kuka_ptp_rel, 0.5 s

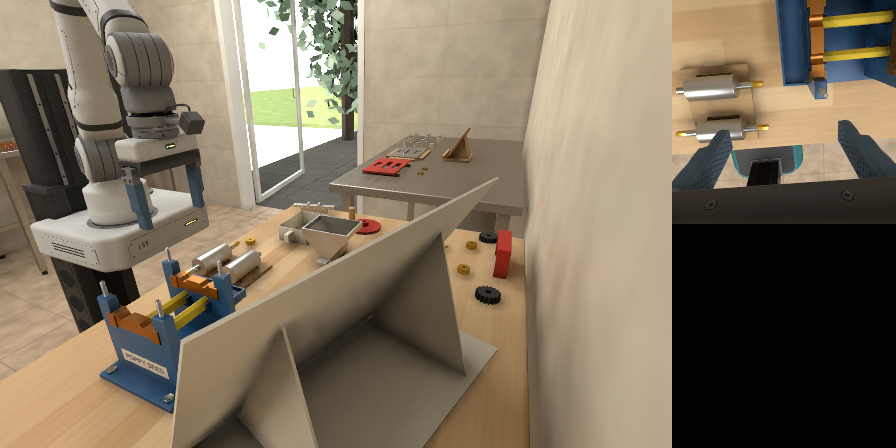R joints 23 11 115 0 54 -22, 463 -172 1042, 0 0 -100, -2 -100 0, 96. Torso joints 498. Base. Camera 935 -554 1245, -39 83 -39, 91 41 -2

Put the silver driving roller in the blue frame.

PTP_REL {A1 -11.13, A2 -3.74, A3 15.39, A4 -0.39, A5 -11.42, A6 11.92}
GRIP(102.0)
